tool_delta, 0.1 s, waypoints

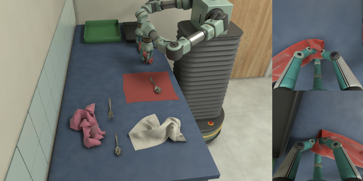R 37 858 1721, -1 100 -1, 12 0 -99, 1, tips 0 -8 147, 10 5 147, -6 5 148. L 74 858 1477, 0 100 0, 13 0 -99, 3, tips 0 5 147, 8 -7 147, -11 -7 147. Base. Camera 874, 0 61 80, 100 0 0

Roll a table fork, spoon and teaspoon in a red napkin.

R500501501500501499553t500535472i458477457m542474451 L500499501500500501548t500467472i460526456m541524459 B500500500
